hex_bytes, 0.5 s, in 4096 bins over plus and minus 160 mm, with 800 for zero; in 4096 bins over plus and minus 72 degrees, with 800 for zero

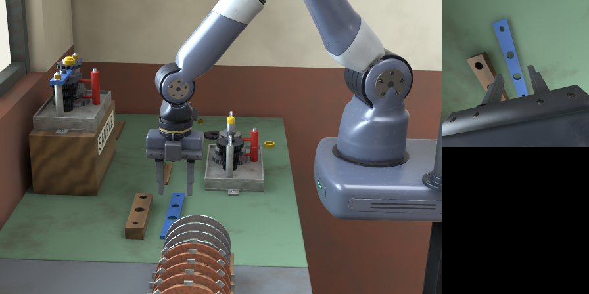R -82 607 1333, 0 100 0, 100 0 -5, 48. Camera 669, 1 36 93, 100 -2 0

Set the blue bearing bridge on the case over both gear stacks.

7C27E18C47FF80680E90F
